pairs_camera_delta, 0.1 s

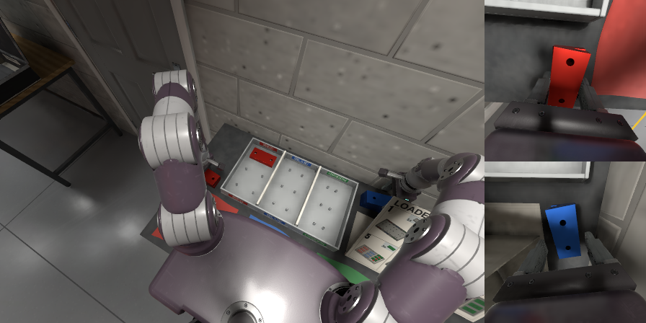R 557 140 828, 0 50 86, 30 -82 48, 74. L -158 54 940, 0 50 86, -57 71 -41, 54. Base. Camera 876, 0 -51 -86

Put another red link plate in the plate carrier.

R: position x=+0 y=+0 z=+0 | L: position x=+0 y=+0 z=+0 rotation rx=-0.1 ry=+0.0 rz=+0.0 grip=-10 | base forward=+0 left=+0 turn_left=+0.0
